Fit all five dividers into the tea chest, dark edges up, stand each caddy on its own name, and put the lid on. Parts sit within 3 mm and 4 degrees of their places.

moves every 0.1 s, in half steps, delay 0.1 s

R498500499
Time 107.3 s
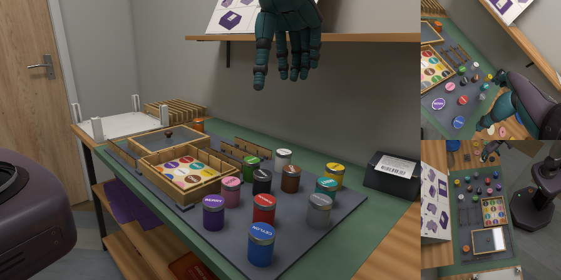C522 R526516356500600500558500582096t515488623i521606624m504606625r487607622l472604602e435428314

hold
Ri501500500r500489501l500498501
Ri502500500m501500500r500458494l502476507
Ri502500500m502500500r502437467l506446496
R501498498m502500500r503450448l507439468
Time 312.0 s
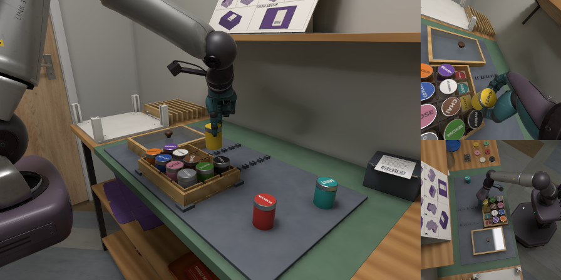C522 R502561421500600500508500600040t515517624i524573625m506570625r490543556l478542551e428464388

R492530498
hold
hold
hold
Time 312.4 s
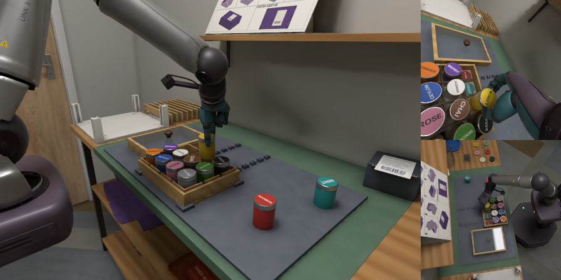C522 R499567421500600500508500600040t515517624i524573625m506570625r490543556l478542551e429465389

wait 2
R503506499498500503500
R504516500498500508500
R507536500496502510500
R506550499
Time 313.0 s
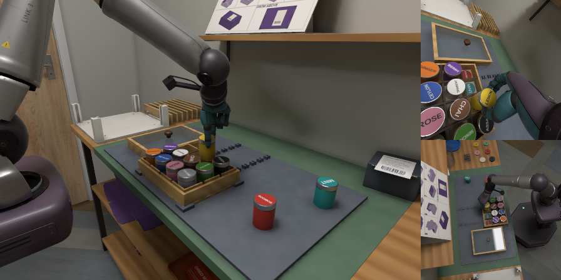C522 R499569422497600499508501600040t515517624i524573625m506570625r490543556l478542551e430465390

R504558498
R501556498
R499546497500500500500
R498534499
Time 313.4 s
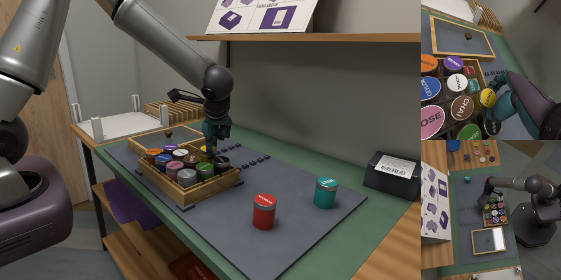C522 R500578422495600498509502600040t515517624i524573625m506570625r490543556l478542551e435470394

R498520499
hold
hold
Rt500512498i499493499
Rt501514498m500496499
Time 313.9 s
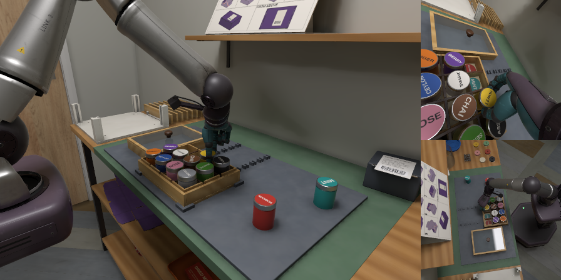C522 R500581422495600498509502600040t515517624i524573625m506570625r490543556l478542551e437471396

Rt501515498i499492499m500495499
Rt500507499i500496499m500498499
R499500497t500499500i500499500m500499500
Rt500497500i500502500m500502500
Rt500496500i500504500m500504500
Rt500491500i500511500m500515500r500499502l500499501
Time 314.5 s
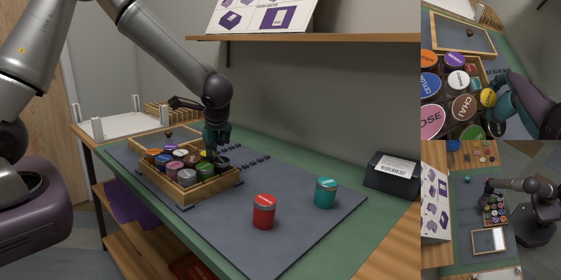C522 R500581422495600498509502600043t515515624i524575625m506571625r490543556l478542551e437472396

Rt500489500i500513500m500521500r500499504l500499504
Rt500493500m500521500l500499503
Rm500510500r500499506l501499505
Rm500499500
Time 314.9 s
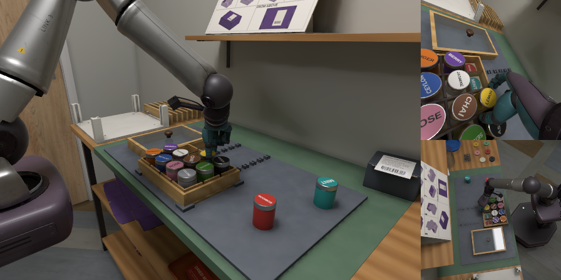C522 R500581422495600498509502600070t515505625i524588626m507593625r490542560l478540554e437472396

Rm500495501r500499505l501499504
Rr500500502l500500502
Rm500498500r500500502
R502486497l500500501
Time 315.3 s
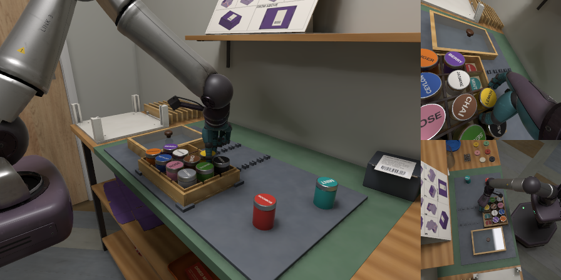C522 R500581422495600498509502600069t515505624i524588625m506589626r490541565l479539559e437472396

R506466494
R526444485
R554430470
R591436451501502498500
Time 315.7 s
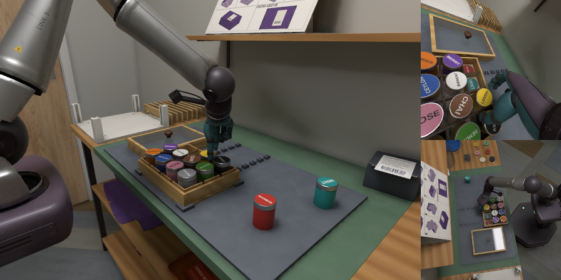C522 R501576421495600498509502600069t515505624i524588625m506588625r490541566l479539560e436470394

R624454433501504498500
R642476423501506498500
R650490416502506497500
R652496413500506496500
